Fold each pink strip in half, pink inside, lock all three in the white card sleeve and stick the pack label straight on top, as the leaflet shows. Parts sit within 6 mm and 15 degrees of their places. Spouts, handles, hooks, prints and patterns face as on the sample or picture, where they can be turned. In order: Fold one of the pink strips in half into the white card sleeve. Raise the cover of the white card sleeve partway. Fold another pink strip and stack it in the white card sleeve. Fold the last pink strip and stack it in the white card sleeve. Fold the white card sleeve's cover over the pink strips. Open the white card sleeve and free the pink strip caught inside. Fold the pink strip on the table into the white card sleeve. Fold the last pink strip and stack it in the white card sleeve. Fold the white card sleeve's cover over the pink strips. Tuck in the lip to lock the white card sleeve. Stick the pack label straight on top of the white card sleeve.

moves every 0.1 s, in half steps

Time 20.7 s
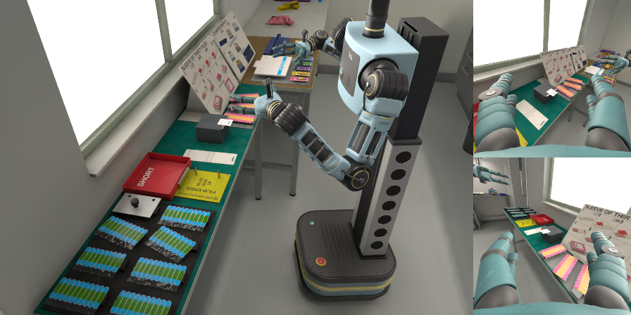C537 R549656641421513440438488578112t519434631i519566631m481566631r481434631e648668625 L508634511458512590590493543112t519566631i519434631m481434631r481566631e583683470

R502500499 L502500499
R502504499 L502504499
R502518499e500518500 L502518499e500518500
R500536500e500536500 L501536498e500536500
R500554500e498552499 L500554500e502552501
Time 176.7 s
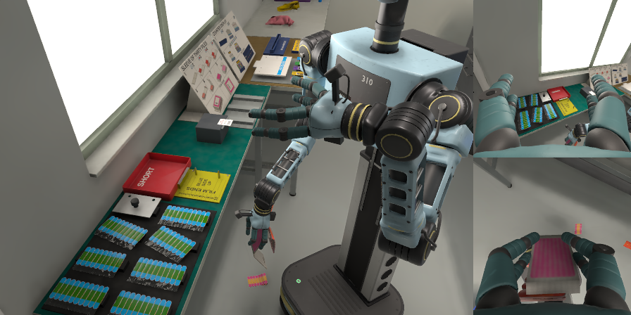C537 R506755470479598497486500599031t519474630i519521629m481541631r481458631e562672527 L515581398423512563563493578112t519566631i519434631m481434631r481566631e581646375

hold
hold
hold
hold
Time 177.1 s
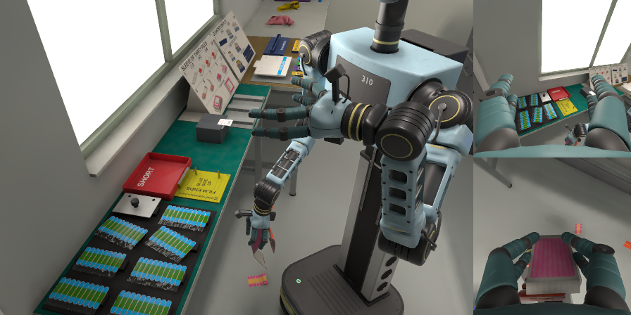C537 R506755470479598497486500599031t519474630i519521629m481541631r481458631e562672527 L515581398423512563563493578112t519566631i519434631m481434631r481566631e581646374

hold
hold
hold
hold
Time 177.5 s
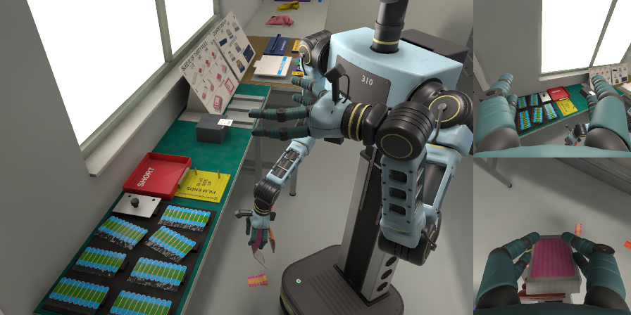C537 R506755470479598497486500599031t519474630i519521629m481541631r481458631e562672527 L515581398423512563563493578112t519566631i519434631m481434631r481566631e581646374

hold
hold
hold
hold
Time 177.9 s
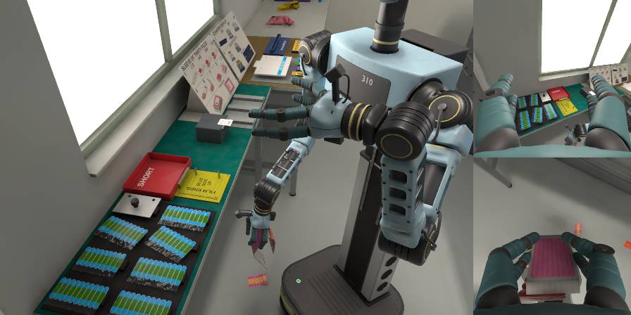C537 R506755470479598497486500599031t519474630i519521629m481541631r481458631e562672527 L515581398423512563563493578112t519566631i519434631m481434631r481566631e581646374

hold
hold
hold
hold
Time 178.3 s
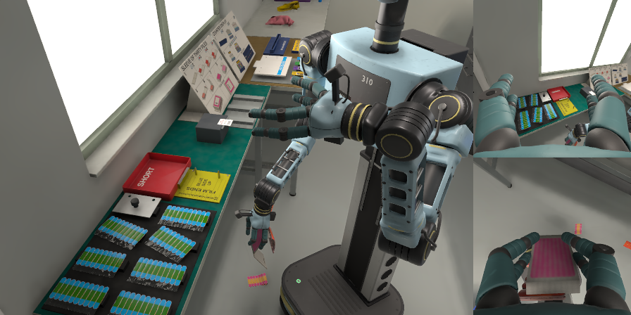C537 R506755470479598497486500599031t519474630i519521629m481541631r481458631e562672527 L515581398423512563563493578112t519566631i519434631m481434631r481566631e581646374

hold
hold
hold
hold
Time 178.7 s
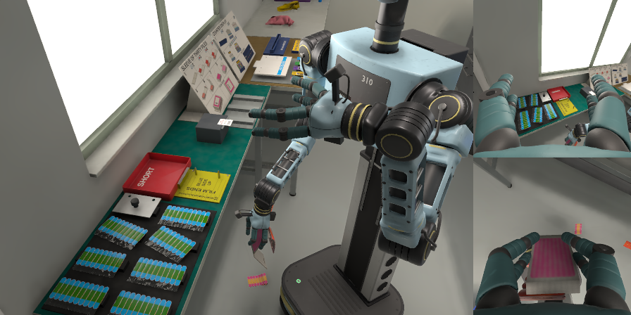C537 R506755470479598497486500599031t519474630i519521629m481541631r481458631e562672527 L515581398423512563563493578112t519566631i519434631m481434631r481566631e581646374

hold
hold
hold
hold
